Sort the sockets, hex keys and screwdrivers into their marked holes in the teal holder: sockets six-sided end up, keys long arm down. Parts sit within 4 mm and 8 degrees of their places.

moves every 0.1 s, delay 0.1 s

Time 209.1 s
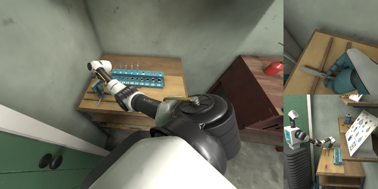C556 R426661349521584450405530510000t515534624i516556626m506544573r490541565l479539559e485604309 E457555

Rt500504499i500496499m500500497r500500497
R500497499m500500497l500501498
R500492499r499501498
R500486499
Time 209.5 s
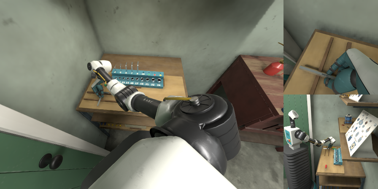C556 R426661349522584450405530510000t515535624i516557626m506544569r491540561l479540556e485604309 E457555

R500484498
R500485498
R500490498
Rt502506499i501495498m500500499l501500499
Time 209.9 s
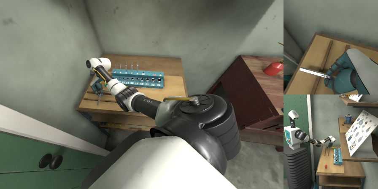C556 R426655349521584451405530510000t514535624i516557626m506544569r490541560l478540555e485604308 E457555

Rt502506498i501494497m500500498r500500499
Rt502507498i501493498m500500497r500501498l500501498
Rt501508497i501493497r500501498
Ri501492497m500500497r500501498l500501498
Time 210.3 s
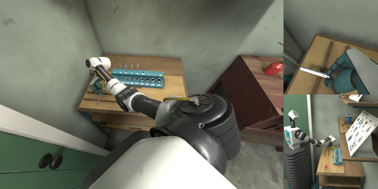C556 R426655349521584450405530510000t515535624i516556625m506544567r490541559l479541554e485604308 E457555

R500498499m500501498r500501498
R500498500t502508498m500501498r500501498l500500498
hold
hold
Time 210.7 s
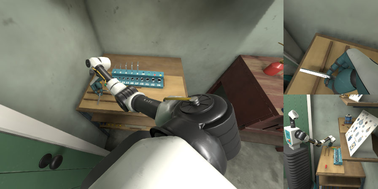C556 R426655349521584450405530510000t515536624i516556625m506545564r490543557l478542552e485604309 E457555

hold
R504490501502499501500
R509482504504496502500
R517479509506493504500
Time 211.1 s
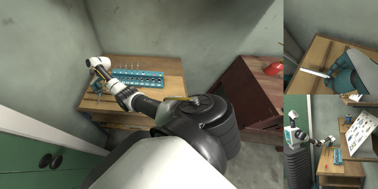C556 R426654350521585451405529510000t515535624i516556625m506545563r490543556l478541551e486605308 E457555

R524480513509490506500
R528481516511488507500
R529482517511488508500
R530483518511488508500
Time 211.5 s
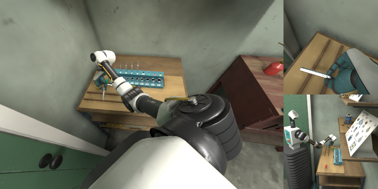C556 R435646356519592465402521500000t515535624i516556625m506545563r490543556l478541551e493609310 E457555

R531484518511487507500
R530485517511487507500
R530485518512487508500
R530487518511487508500
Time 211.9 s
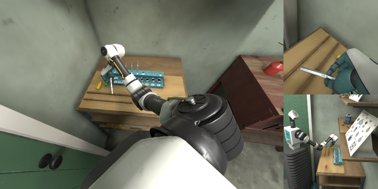C556 R448640365513598484402511485000t515535624i516556625m506545563r490543556l478541551e504611314 E457555

R530487518511488508500
R531487518511488508500
R531487518512488507500
R531488518512487507500
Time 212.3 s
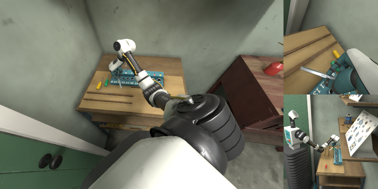C556 R460635374502600502405503468000t515535624i516556625m506545563r490543556l478541551e518611320 E457555

R530489518511487508500
R531490518511488508500
R531490518512488508500
R531490519512487508500
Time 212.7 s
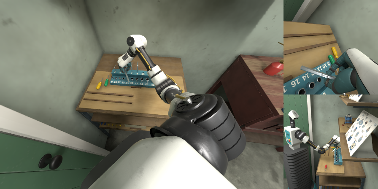C556 R472631383489598518413499451000t515535624i516556625m506545563r490543556l478541551e534608324 E457555

R531491519512487508500
R532492519511488508500
R532493518511488507500
R531493518512488507500
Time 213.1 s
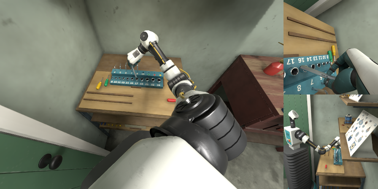C556 R486628394471590532425499434000t515535624i516556625m506545563r490543556l478541551e551599328 E457555

R529495518512488508500
R527498517511488507500
R523501514509490506500
R515505508506494503500
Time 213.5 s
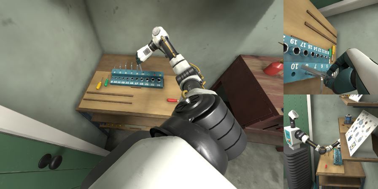C556 R496627401457582539436503423000t516535624i516556625m506545563r490543556l478541551e556594329 E457555

R507508503503497501500
R502506500
hold
hold
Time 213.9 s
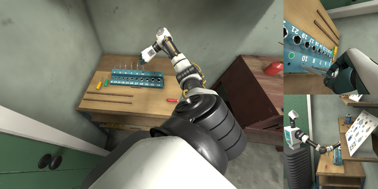C556 R500630404452578540441505420000t516535624i516556625m506545563r490543556l478541551e556593330 E457555

hold
R495498497499500497500
R491498496497500495500
R490499499497500496500
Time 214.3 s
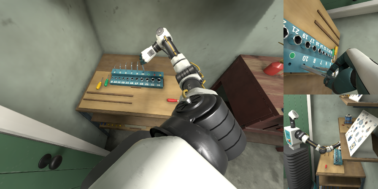C556 R500630404453579540441505420000t516535624i516556625m506545563r490543556l478541551e554593330 E457555

R492502502
R494503502
R497502500501500501500
R504499497505500506500
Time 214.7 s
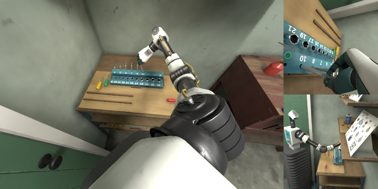C556 R497632405456582537441505419000t516535624i516556625m506545563r490543556l478541551e548594332 E457555

R509498492510500511500
R512498489512500514500
R513498487512500515500
R512499488511500515500
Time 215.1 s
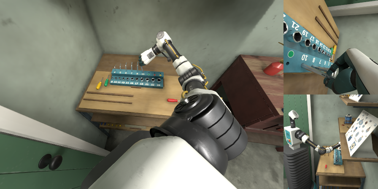C556 R499632403446570546440506420000t516535624i516556625m506545563r490543556l478541551e562594327 E457555

R510501489510500513500
R507502493507500508500
R503502496
hold
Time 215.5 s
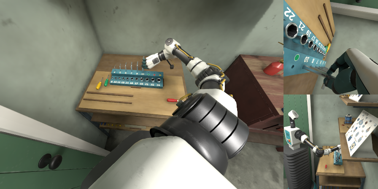C556 R503632400435553555439506421000t516535624i516556625m506545563r490543556l478541551e576588322 E457555

hold
hold
hold
R500504498
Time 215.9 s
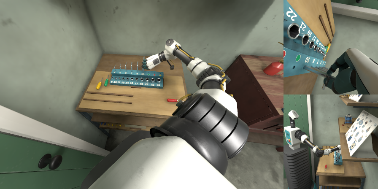C556 R503633400435553555439506421000t516535624i516556625m506545563r490543556l478541551e576588322 E457555

R500509498
R500511499
R499511499t500509497i501493498m500500499
R499510498
